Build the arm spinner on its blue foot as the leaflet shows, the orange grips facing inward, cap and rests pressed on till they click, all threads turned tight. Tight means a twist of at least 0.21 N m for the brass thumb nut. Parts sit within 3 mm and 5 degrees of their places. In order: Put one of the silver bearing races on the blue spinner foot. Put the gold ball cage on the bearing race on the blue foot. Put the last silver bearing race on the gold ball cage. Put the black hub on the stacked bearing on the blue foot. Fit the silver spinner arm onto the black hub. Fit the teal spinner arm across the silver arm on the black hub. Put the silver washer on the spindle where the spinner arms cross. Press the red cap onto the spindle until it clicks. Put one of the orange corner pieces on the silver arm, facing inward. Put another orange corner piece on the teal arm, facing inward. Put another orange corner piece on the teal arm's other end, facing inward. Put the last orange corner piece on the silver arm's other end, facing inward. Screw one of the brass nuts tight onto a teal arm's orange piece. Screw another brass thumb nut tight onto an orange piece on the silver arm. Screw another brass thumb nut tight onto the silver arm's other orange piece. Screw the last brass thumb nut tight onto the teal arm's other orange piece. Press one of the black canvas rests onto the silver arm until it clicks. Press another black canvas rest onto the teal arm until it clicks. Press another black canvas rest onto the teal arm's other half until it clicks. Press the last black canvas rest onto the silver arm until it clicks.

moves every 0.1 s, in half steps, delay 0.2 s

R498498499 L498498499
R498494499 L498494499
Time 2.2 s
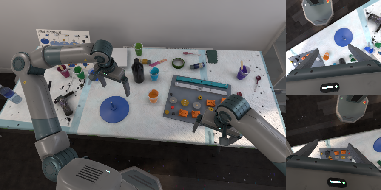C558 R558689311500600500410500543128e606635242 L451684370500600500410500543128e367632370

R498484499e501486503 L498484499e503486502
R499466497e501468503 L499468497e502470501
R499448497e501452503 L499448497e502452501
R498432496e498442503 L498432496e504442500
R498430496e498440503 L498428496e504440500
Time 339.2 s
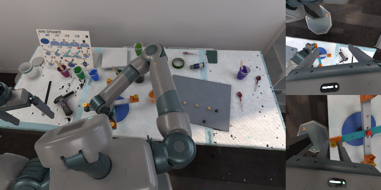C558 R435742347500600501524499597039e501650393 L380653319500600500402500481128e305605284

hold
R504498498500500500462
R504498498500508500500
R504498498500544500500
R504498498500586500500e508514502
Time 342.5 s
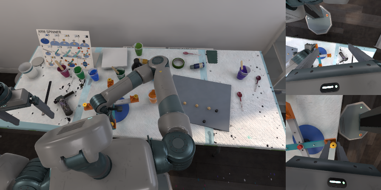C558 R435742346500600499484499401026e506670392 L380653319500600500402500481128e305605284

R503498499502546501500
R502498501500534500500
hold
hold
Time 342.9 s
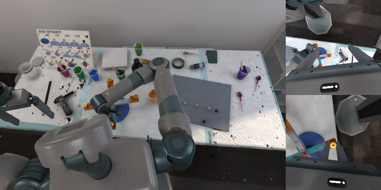C558 R435742346500600499457499410025e507672391 L380653319500600500402500481128e305605284

hold
hold
R504498500502512501500
R504498500502522501500
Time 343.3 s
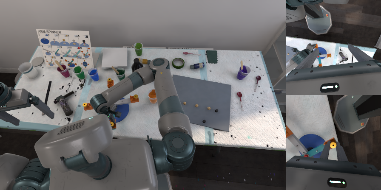C558 R435742346500600499452499412025e507673391 L380653319500600500402500481128e305605284

R503498502502532501500
R503498502501532498500
R502498501501526498500
hold
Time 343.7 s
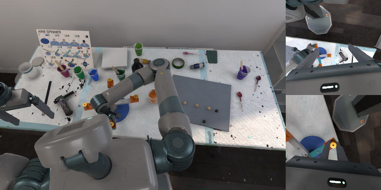C558 R435742346500600499442499419025e508674391 L380653319500600500402500481128e305605284

hold
R503500502
hold
hold
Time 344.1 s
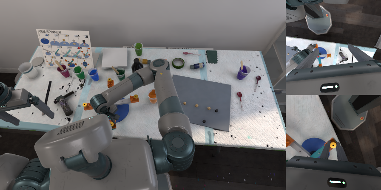C558 R435742346500600499437499422025e507674391 L380653319500600500402500481128e305605284

R503498499500500500500
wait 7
R503498499500500500515
hold
hold
hold
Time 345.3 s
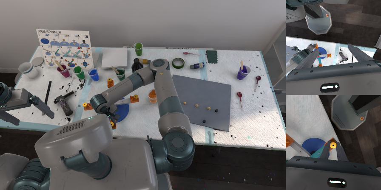C558 R435742346500600499437499422036e507674391 L380653319500600500402500481128e305605284

R502496497
R503486499502502501500
R508472502
R525458508
R554450516500500500491
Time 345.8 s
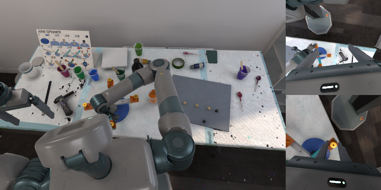C558 R435741346500600499437499423040e507673391 L380653319500600500402500481128e305605284

R593454527500500500500
R630462540
R653476551
R664486560
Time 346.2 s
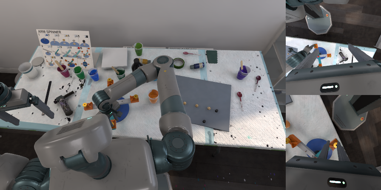C558 R443735349500600500436500423031e520668393 L380653319500600500402500481128e305605284

R667494567
R668496569501502498500
R669498568
R671498560
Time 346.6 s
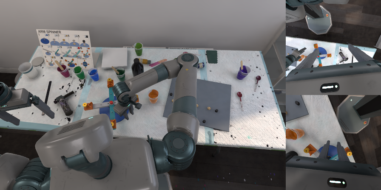C558 R468732359499600499436499423031e552665387 L380653319500600500402500481128e305606284

R676500553e689470389
R676504544
R677516535
R670536527
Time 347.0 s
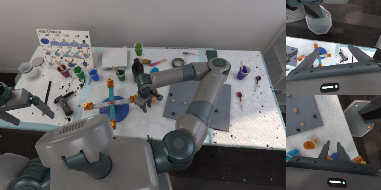C558 R494732369500600500436499423031e583661372 L380653319500600500402500481128e305606284

R652568518501502498500
R627594513
R591612507
R560616505
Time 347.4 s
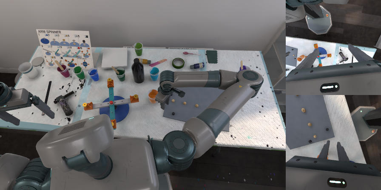C558 R519739374499600499436499424031e603661351 L380653319500600500402500481128e305606284

R531606502
R516590500e496528500
R505568499
R503548499
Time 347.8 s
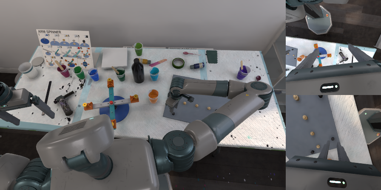C558 R529756375500600499435500424031e606667346 L380653319500600500402500481128e305606284

R501528498
hold
hold
hold
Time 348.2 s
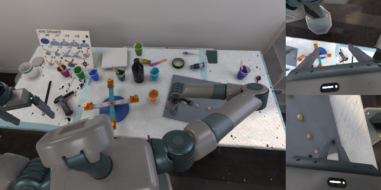C558 R530764375500600500435500424031e605669347 L380653319500600500402500481128e305605284

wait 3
R498498496
hold
R497498498
hold
hold
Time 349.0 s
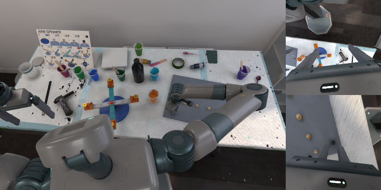C558 R529764375500600500435500424031e605669347 L380653319500600500402500481128e305605284

hold
R501510498
R501520498
R501526498
R499524497
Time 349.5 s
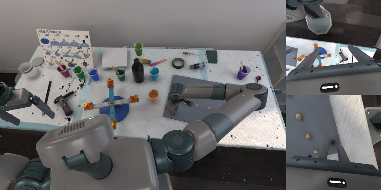C558 R529765375500600500435500424031e604669347 L380653319500600500402500481128e305605284

hold
hold
hold
hold
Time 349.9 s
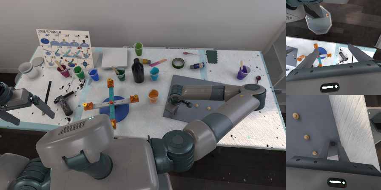C558 R529769375500600500435500424031e604671348 L380653319500600500402500481128e305605284

R501498498500500500469
hold
hold
hold
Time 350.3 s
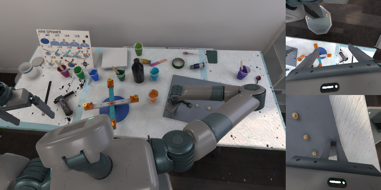C558 R529769375500600500435500424017e604671348 L380653319500600500402500481128e305605284

R500496500
R500486500
R498470499
R498446499
R495420497
R482388494
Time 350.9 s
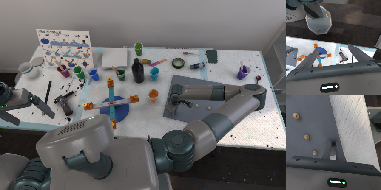C558 R529767375500600500435500424017e604670347 L380653319500600500402500481128e305605284

R466362494e497452517
R435356487e474454547
R404366485e442460582
R372396480e407474614
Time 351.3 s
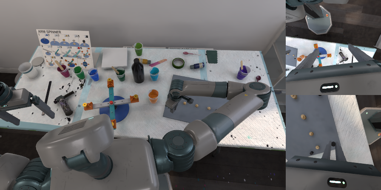C558 R527753375500600500435500424017e605665347 L380653319500600500402500481128e305605284

R349426476
R333456468
R327478462
R324490460
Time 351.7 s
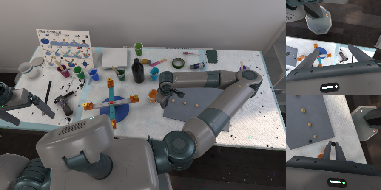C558 R508734372500600500435500424017e588660367 L380653319500600500402500481128e305605284

R324496463
R322498476e304514591
R321498489
R320498509
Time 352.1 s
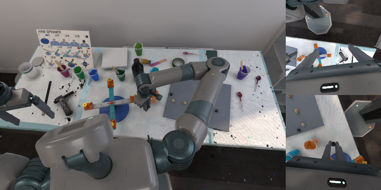C558 R481732366501600500435501424017e559664385 L380653319500600500402500481128e305605284

R322498525
R327498541
R331500553
R338504562
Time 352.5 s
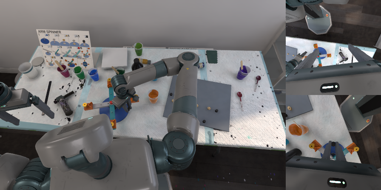C558 R453732368501600499435500424017e530664393 L380653319500600500402500481128e305606284

R346510564
R362520560
R380532554
R407544543
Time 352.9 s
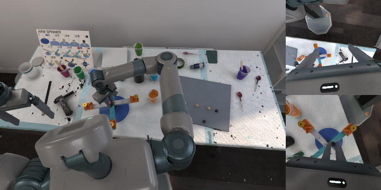C558 R430733375501600499435500424017e512665393 L380653319500600500402500481128e306605284

R435550531e441524486
R463548520
R483542513
R494528506
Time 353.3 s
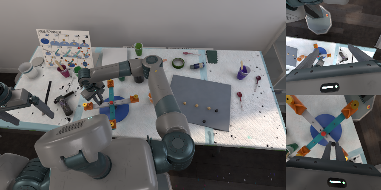C558 R412740383501600499435500424017e496668390 L380653319500600500402500481128e306605284

R501514503502500501500
R502504501
hold
hold
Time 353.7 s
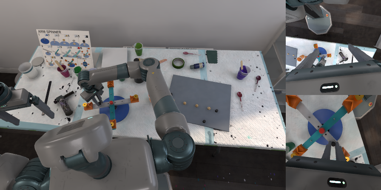C558 R410744384500600500435500424017e495670390 L380653319500600500402500481128e306605284

hold
hold
hold
R505498499
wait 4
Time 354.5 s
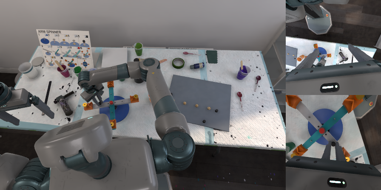C558 R411744384500600500435500424017e495670390 L380653319500600500402500481128e306605284

R503502499
R504508500
R504512500
R504514500
R504514498
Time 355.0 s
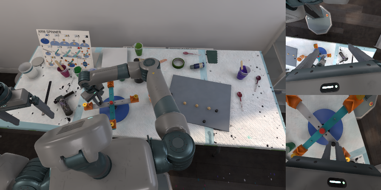C558 R411745384500600500435500424017e496671390 L380653319500600500402500481128e306605284

R504514498
hold
R503506499
hold
